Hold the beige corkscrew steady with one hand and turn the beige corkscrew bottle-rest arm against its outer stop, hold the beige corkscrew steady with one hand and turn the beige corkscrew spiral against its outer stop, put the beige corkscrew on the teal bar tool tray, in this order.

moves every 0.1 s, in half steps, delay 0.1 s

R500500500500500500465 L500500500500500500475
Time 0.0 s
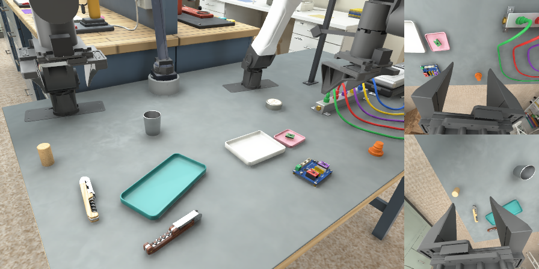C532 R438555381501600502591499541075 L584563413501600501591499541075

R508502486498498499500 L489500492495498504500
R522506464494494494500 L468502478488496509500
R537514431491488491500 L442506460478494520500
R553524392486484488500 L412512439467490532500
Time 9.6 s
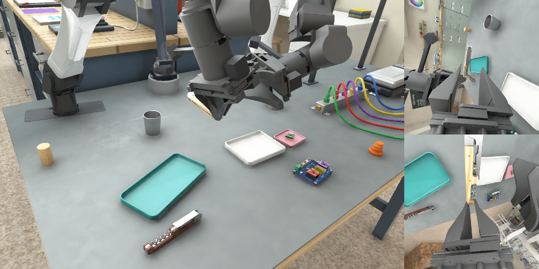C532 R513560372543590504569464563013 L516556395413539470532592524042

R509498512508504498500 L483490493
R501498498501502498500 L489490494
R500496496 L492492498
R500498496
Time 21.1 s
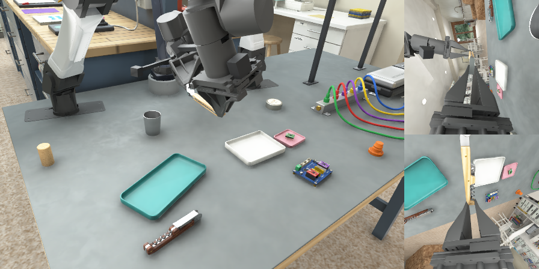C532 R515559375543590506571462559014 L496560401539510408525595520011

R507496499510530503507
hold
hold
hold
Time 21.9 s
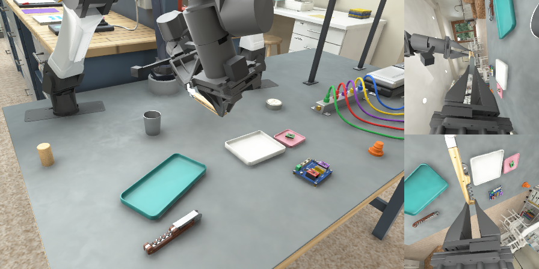C532 R515559374542591504579461547014 L496559401539509409525595520011

hold
hold
hold
L494502499501500498531
hold
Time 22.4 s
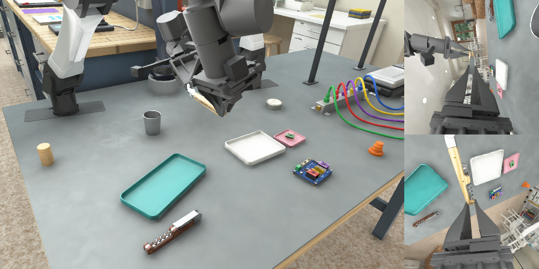C532 R515559374542591504579461547014 L496559401539509409525595520016

hold
hold
L497498501502506501500
L506494506505520503500
L519494515512536504500
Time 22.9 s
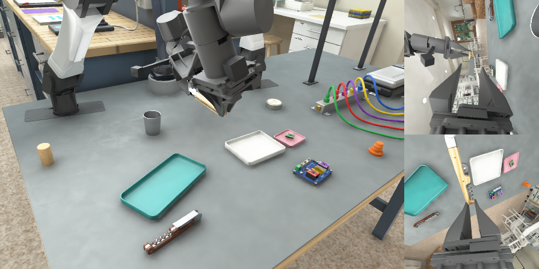C532 R515559374542591504580461546014 L496559401539509409525595520042

L534498525520552504500
L544494524523562508500
L536494517524570511500
L524496506524578511500
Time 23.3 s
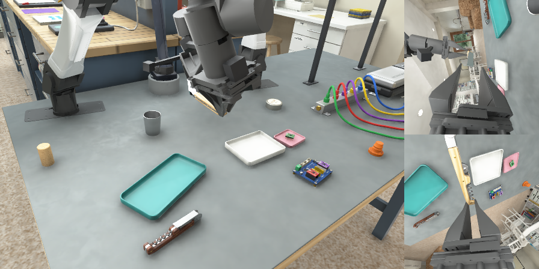C532 R515559374542591504580461546014 L502558403526515405525594522042

L511492497522584510500
R502498501 L501496489525590509500
L497514489529594509500
L491526491531596510500
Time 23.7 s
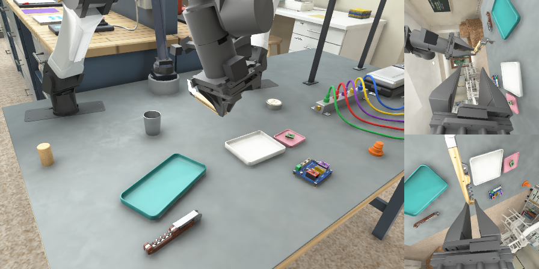C532 R515559374542591504580461546014 L511552399501520402522595520042

L491520488529598513500
L491514488527598517500
L494510490526598519500
L496504491523596521500
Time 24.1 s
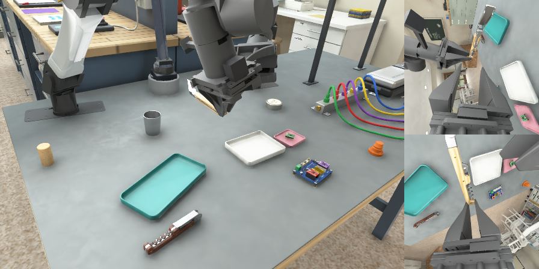C532 R515559374542591503580461546014 L517556393469532410526593524042

L496500491521594525500
L487502491521592525500
L471508491522590526500
L459512496522580523490
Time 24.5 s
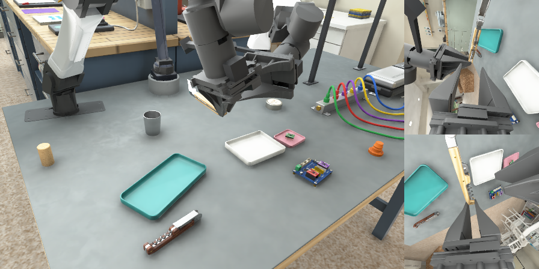C532 R515559374542591503580461546014 L519556387441536427527593524042

L455514503518564521500
L460516515517546516500
L468512521
L473506520509522509500
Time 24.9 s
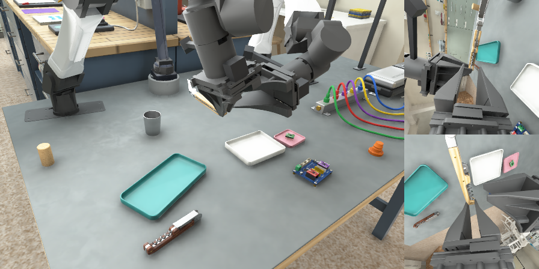C532 R515559374542591503580461546014 L516558382418534455527594522032

hold
hold
L492500502
hold
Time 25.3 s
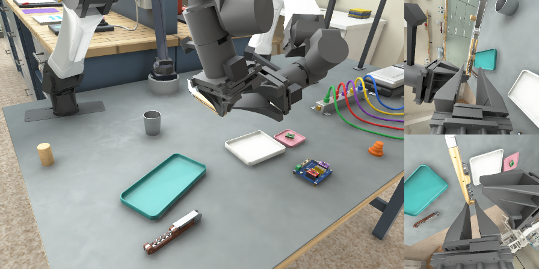C532 R515559374542591503580461546014 L513558384414534461526594523032

L490502493502504501491
L485506478498498499500
L478508470499496497500
L472510467
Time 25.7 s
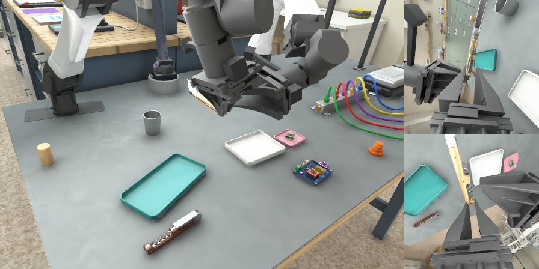C532 R515559374542591503580461546014 L513558384414534462526594523023

L473512465
L480510466
hold
hold
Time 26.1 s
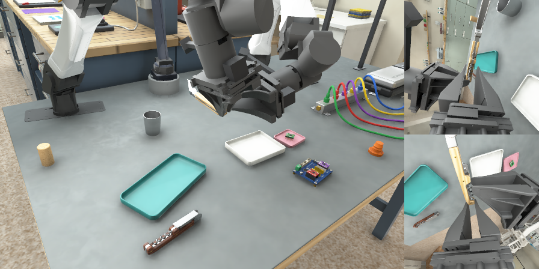C532 R515559374542591503580461546014 L509560382414534462527593524023

L495502479
hold
hold
L495502484498498499477
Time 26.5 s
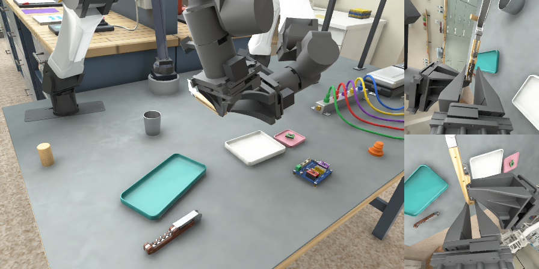C532 R515559374542591503580461546014 L509560381414534461526593524023

hold
hold
L495502484
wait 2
L499494493493488496500
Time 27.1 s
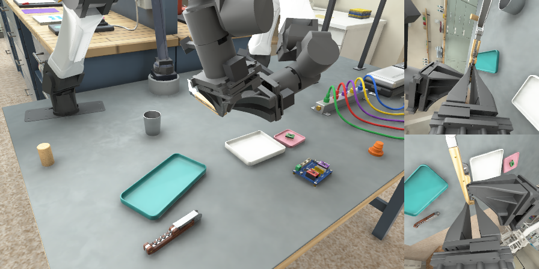C532 R515559374542591503580461546014 L509560381415534461526593525007

L502488501489476494500
L503484506484460491500
L506482510482446488500
L507480508480438487500
L505480503477434488500
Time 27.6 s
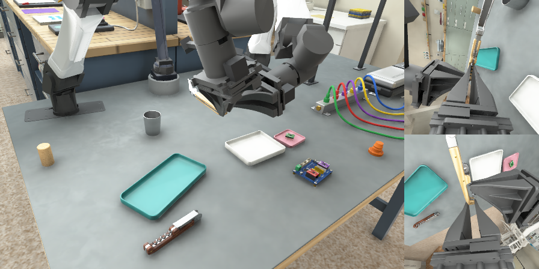C532 R516559375542591504580461546014 L510559382421535450526593525007

L504480500476434489500
L506478501476432489500
L506476501473432490500
L508476502473430490500
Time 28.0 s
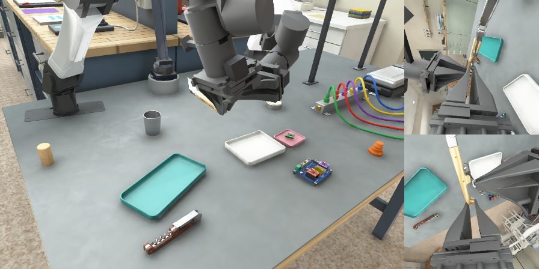C532 R515559375542591505580461546014 L511559385438535430524594526007

L507474504473430490500
L507474504473432490500
L509472505477438492500
L508472502478448495528
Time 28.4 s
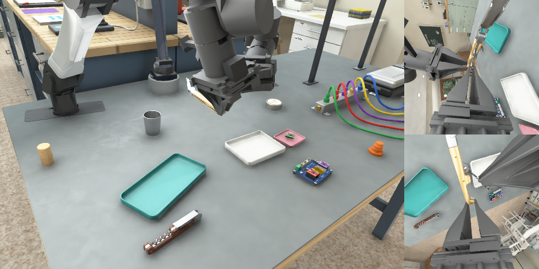C532 R515559375541591505580462546014 L512559386464532413522594525007

L509472500481462497500
hold
hold
R506496497 L518484496494488503500
